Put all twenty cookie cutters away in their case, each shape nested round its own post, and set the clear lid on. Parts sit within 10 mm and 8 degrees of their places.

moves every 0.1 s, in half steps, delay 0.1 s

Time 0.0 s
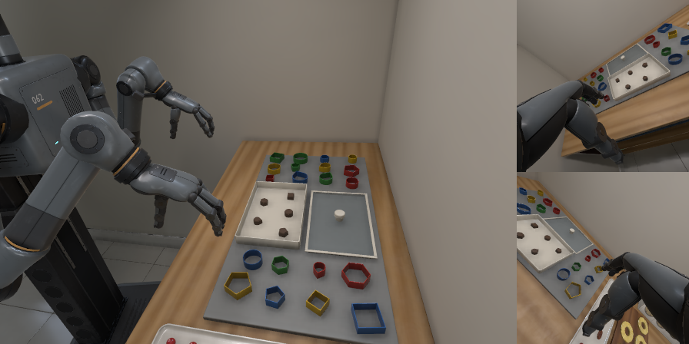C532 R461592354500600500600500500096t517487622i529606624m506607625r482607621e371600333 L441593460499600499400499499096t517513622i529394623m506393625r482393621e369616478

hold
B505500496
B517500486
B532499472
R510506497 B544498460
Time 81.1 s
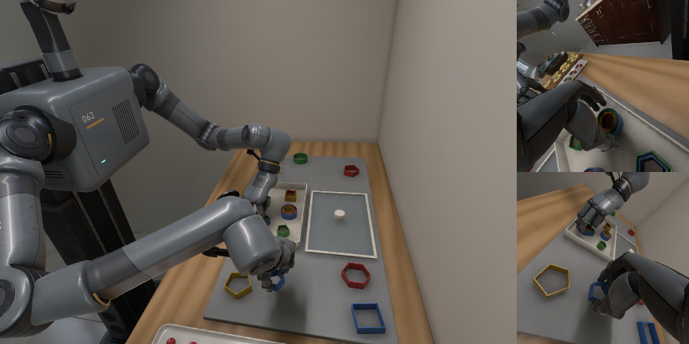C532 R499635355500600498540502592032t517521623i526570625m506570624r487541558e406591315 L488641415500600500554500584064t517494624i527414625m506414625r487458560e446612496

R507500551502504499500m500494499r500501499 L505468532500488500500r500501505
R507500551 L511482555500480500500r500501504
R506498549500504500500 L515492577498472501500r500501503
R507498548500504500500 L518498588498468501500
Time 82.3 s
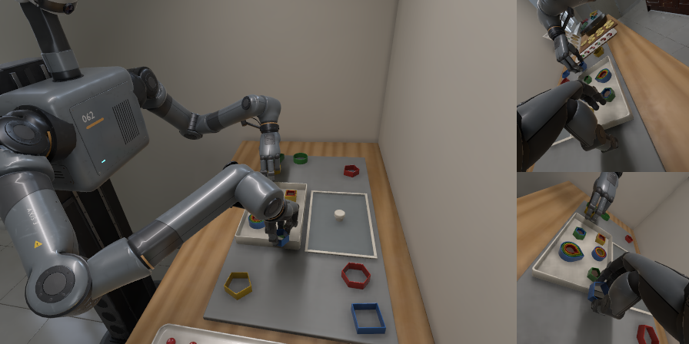C532 R505635388500600499547501588032t517521623i526570625m506570625r486542557e417597326 L499635463499600500495500600066t517495624i527412625m506412625r487460566e426611522

R507500548500504500500 L515500587500470500500e465498517
R506500543 L516502582502472499500e470500511
R505502539502502499500 L515506570503474500500
R505506529502502499500 L510508551501480502500
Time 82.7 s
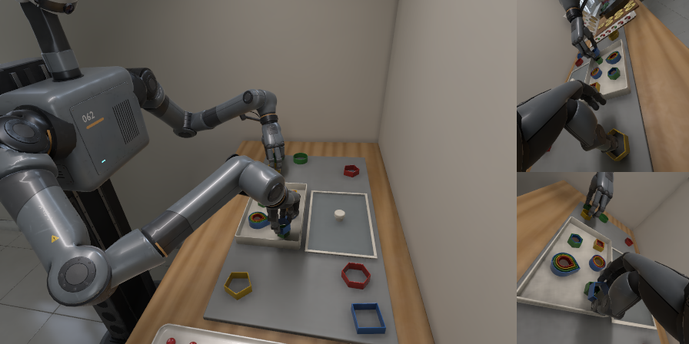C532 R507635398500600499549501587032t517521623i526570625m506570625r486542557e421598331 L502635482499600499473500596066t517495624i527412625m506412625r487460566e418611526

R502508519500502500500 L508510532500486500500
R501508507 L505512516
R500508503 L502510506
L500506500
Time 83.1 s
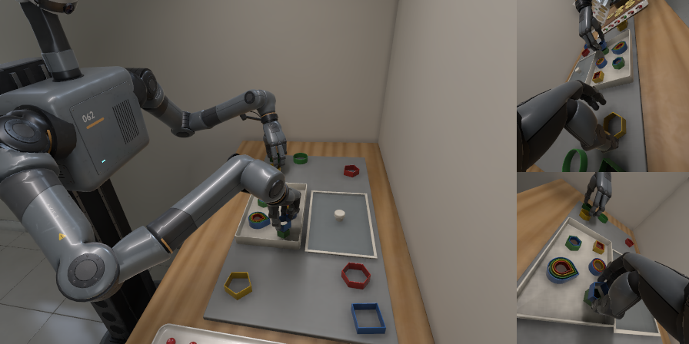C532 R507637401500600499550501586032t517521623i526570625m506570625r486542557e423599333 L504637488499600499465500593066t517495624i527412625m506412625r487460566e415611527

R500502500 L500504500
L498502501
hold
Rt500511498m500494498 L500500500500498500500
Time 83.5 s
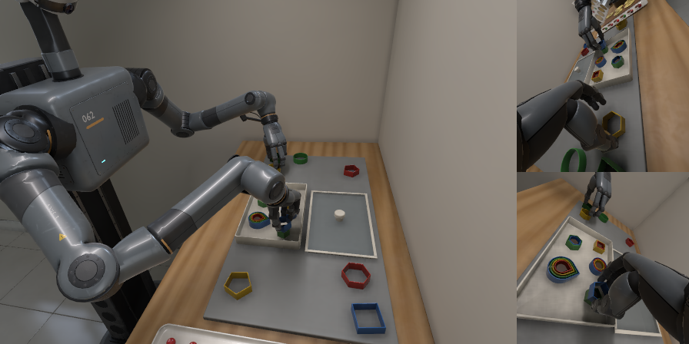C532 R507638402500600499550501587032t517521623i526570625m506570625r486542557e422599333 L504638488499600500465500594066t517495624i527412625m506412625r487460566e415611527

L500500500
hold
Lt500497500i500503500m500503500
R498502501500502500500 L499504498t500495500i499505500m500505500
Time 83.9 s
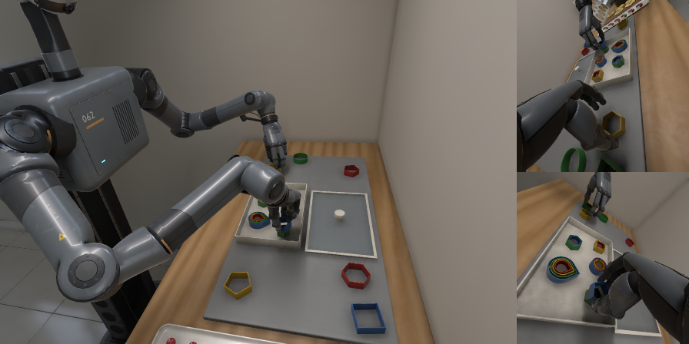C532 R507637402500600499550501587032t516521623i526570625m506570625r486542557e422599333 L504638488499600500464500593066t517495624i527412625m506412625r487460566e414611527

R498506501 L497510500502500499500t500495500i499505500m500505500
R500514500 L498518501t500495500i499505500m500505500
R500520500 L500522500t500496500i500505500m500505500
R500524500 L500522500t500496500i500505500m500505500
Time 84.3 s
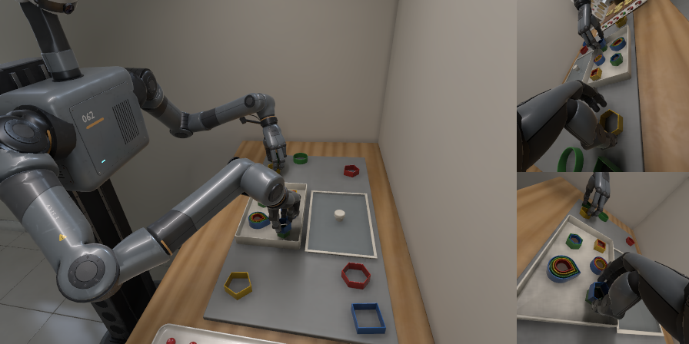C532 R507640402500600499551501586032t516521623i526570625m506570625r486542557e422600334 L504641488500600500464500593054t517489624i527419625m506418625r487460566e414611527

R500522500 L500520500t500496500i500505500m500505500
R500512500 L500514500t500496500i500505500m500505500
R500504500 L500506500t500496500i500505500m500505500
Lt500499500i500501500m500501500
